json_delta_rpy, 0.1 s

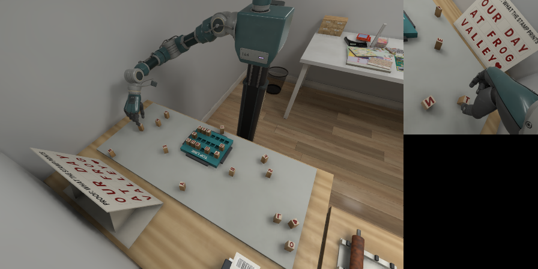R 521 -402 912, 0 0 -100, 92 39 0, 28, tips 15 18 124, 15 77 126, 6 43 74, -10 40 66, -22 39 59. Base. Camera 949 267 1572, -56 -38 -74, -52 85 -4

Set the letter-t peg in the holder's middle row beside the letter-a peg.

{"arm": {"position": {"x": 1.4, "y": -3.5, "z": -2.6}, "rotation": {"roll": 0.0, "pitch": -0.1, "yaw": 0.3}}}
